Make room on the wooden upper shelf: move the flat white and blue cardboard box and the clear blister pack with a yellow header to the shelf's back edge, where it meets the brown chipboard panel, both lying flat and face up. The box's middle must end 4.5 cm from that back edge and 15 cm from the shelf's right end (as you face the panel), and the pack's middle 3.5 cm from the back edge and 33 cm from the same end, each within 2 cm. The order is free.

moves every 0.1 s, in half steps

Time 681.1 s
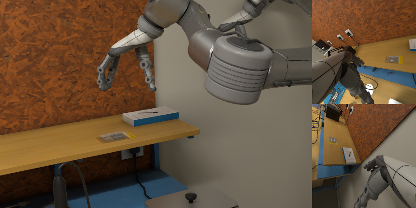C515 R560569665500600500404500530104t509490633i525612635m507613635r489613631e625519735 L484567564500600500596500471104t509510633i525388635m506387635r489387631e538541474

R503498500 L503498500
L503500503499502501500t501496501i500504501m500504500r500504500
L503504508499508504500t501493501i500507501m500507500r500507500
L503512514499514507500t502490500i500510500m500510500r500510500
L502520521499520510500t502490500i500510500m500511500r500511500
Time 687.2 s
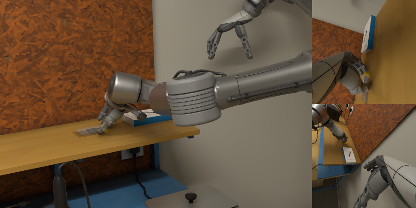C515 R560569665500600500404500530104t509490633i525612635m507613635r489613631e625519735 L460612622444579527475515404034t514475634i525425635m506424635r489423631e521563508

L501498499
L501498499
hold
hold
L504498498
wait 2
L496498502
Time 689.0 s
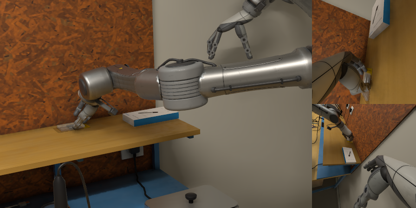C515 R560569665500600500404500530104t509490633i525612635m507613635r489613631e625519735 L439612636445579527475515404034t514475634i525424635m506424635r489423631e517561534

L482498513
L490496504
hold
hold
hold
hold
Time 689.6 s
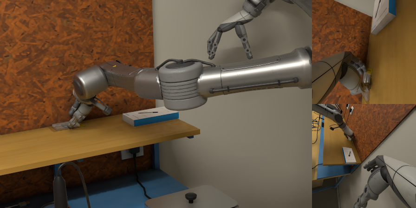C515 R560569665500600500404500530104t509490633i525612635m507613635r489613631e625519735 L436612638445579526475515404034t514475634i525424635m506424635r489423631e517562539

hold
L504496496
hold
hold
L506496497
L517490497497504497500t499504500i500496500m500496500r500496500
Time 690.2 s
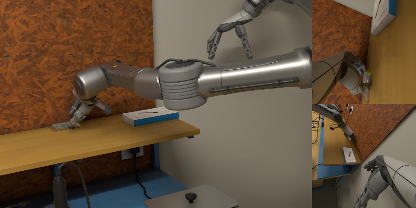C515 R560569665500600500404500530104t509490633i525612635m507613635r489613631e625519735 L437611638445579526475515404034t514475634i525424635m506424635r489423631e517562538

L531482496494506494500t499507500i500492500m500493500r500493500
L554474499491510492500t498510500i500490500m500490500r500490500e494470492
L575470503488514486500t498511500i500489500m500489500r500489500e497464489
L592466508484518482500t498511500i500489500m500489500r500489500e498462496
Re497502500 L602468512483520481500t498511500i500489501m500489500r500489500e499464504
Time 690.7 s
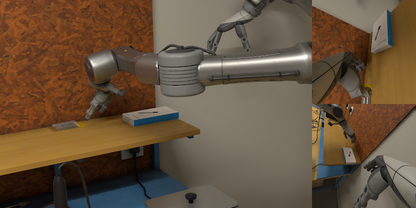C515 R561569665500600500404500530104t509490633i525612635m507613635r489613631e625519735 L455605639457587524465508407064t512489634i525409635m506409636r489408631e516554534

L606470513481520479500t498511499i500489500m500489499r500489500e499468510
Re499502501 L606472513483520478500t498511500i500489500m500489500r500489500e500472517
L608476515483520478500t498511500i500489500m500489500r500489500e501472523
L609482516483520478500t499508500m500492500
L609486516481520479500
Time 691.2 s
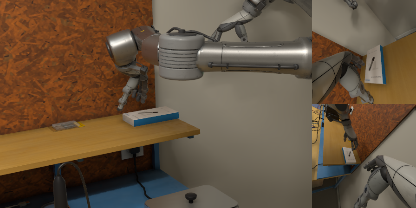C515 R560569665500600500404500530104t509490633i525612635m507613635r489613631e625519735 L483599643478596515450502414096t509505634i525392636m506393635r489392632e516545536

L608492517481522479500
L605502517483520478500e504496542
L599510515484518479500
L584516511485516483500
L564522508488514486500
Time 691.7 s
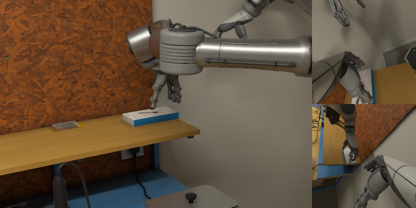C515 R561569665500600500404500530104t509490633i525612635m507613635r489613631e625519735 L509602648495600503436499423097t509505634i525392636m506392635r489392632e517544545

L543520505493510490500
L527516501496506493500
L513508498
hold
hold
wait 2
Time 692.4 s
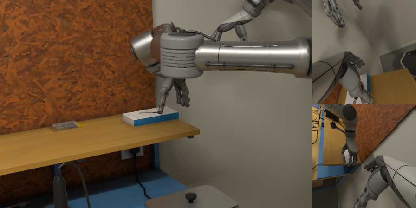C515 R561569665500600500404500530104t509490633i525612635m507613635r489613631e625519735 L513605648499600500433499426097t509505634i525392636m506392635r489392632e517547548

hold
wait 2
L500510497
L497522497
L489528500e500518514
L480524503501500499500e502514518
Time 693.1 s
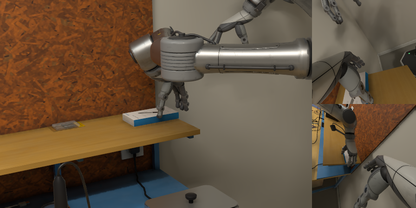C515 R561569665500600500404500530104t509490633i525612635m507613635r489613631e625519735 L512609649500600500433500426097t509505634i525392636m506392635r489392632e517549549

L470512505
L463502506
L453498508
L441498510
L434498511
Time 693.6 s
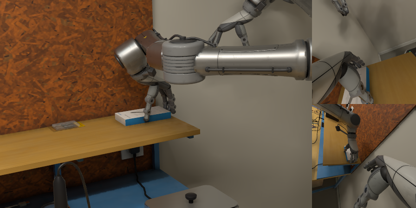C515 R561569665500600500404500530104t509490633i525612635m507613635r489613631e625519735 L500611651501600500433501426097t509505634i525392636m506392635r489392631e519552557

L432498513
L442498511
L456498508
L469496504
L482498499
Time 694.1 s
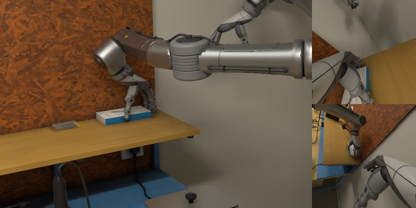C515 R560569665500600500404500530104t509490633i525612635m507613635r489613631e625519735 L486611654501600500433501426097t509505634i525392636m506392635r489391631e525553575

L494498497
hold
hold
hold
hold
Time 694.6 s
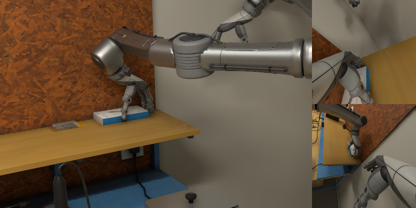C515 R560569665500600500404500530104t509490633i525612635m507613635r489613631e625519735 L484611655500600500433500426097t509506634i525392636m506392635r489391631e526553578

L507496493
hold
L507498493
hold
hold
hold
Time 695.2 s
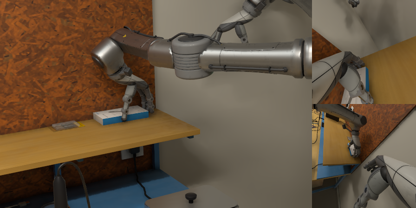C515 R560569665500600500404500530104t509490633i525612635m507613635r489613631e625519735 L484611654500600500433500426097t509506634i525392636m506392635r489392631e526553576

L511484491t499504499i500496499m500496500r500496500
L518468487t499505499i500495499m500495500r500495500e485482469
L525452471e476470444
L532442455
L537434438
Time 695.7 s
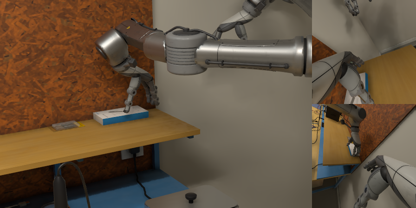C515 R560569665500600500404500530104t509490633i525612635m507613635r489613631e625519735 L489602650500600500433500426104t509511633i525387635m506388635r489387632e520547562

L539430427
L538434423
L534442424e494468414
L528452433e497470434
L521462446
